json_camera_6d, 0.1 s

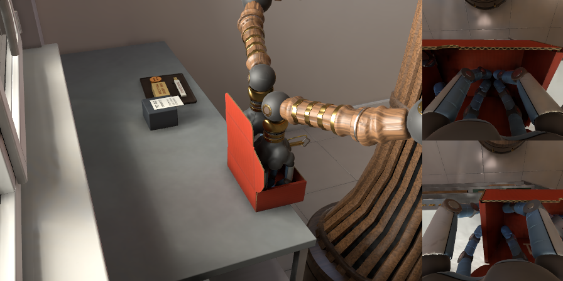R 147 46 1450, -1 82 57, -44 51 -74, 64, tips 0 -41 179, 42 1 179, 0 43 179, -40 0 179. L 175 141 1339, -1 83 56, 90 25 -36, 14, tips 0 16 179, 17 0 179, 1 -18 179, -17 0 179. Base. Camera 1675, 0 -83 -56
{"right": {"position": [0.147, 0.046, 1.450], "rotation": [0.896, 0.260, -0.360, -0.444, 0.510, -0.737], "gripper": 0.064, "thumb": [0.000, -0.041, 0.179], "index": [0.042, 0.001, 0.179], "middle": [0.000, 0.043, 0.179], "ring": [-0.040, 0.000, 0.179]}, "left": {"position": [0.175, 0.141, 1.339], "rotation": [0.438, -0.499, 0.748, 0.899, 0.253, -0.358], "gripper": 0.014, "thumb": [0.000, 0.016, 0.179], "index": [0.017, 0.000, 0.179], "middle": [0.001, -0.018, 0.179], "ring": [-0.017, 0.000, 0.179]}, "base": [0.000, 0.000, 0.000]}

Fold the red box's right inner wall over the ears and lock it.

{"right": {"position": [0.148, 0.046, 1.454], "rotation": [0.902, 0.253, -0.350, -0.432, 0.510, -0.744], "gripper": 0.060, "thumb": [0.000, -0.036, 0.179], "index": [0.042, 0.000, 0.179], "middle": [0.000, 0.043, 0.179], "ring": [-0.035, 0.000, 0.179]}, "left": {"position": [0.177, 0.149, 1.343], "rotation": [0.439, -0.500, 0.747, 0.899, 0.249, -0.362], "gripper": 0.026, "thumb": [0.000, 0.020, 0.181], "index": [0.019, 0.000, 0.181], "middle": [0.003, -0.026, 0.183], "ring": [-0.024, 0.003, 0.183]}, "base": [0.000, 0.000, 0.000]}
